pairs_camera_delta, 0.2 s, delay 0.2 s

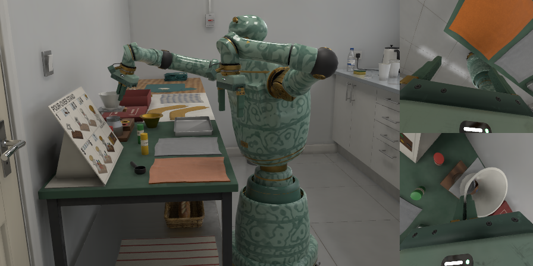R -353 -157 1800, -33 86 39, -83 -46 32, 4. L 102 -75 1367, 2 97 26, -43 -22 87, 110. Base. Camera 492, -2 -97 -25

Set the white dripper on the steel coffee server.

R: position x=+0 y=+7 z=+2 rotation rx=+0.1 ry=+0.0 rz=+0.1 grip=-4 | L: position x=+0 y=+0 z=+0 | base forward=+0 left=+0 turn_left=+0.0
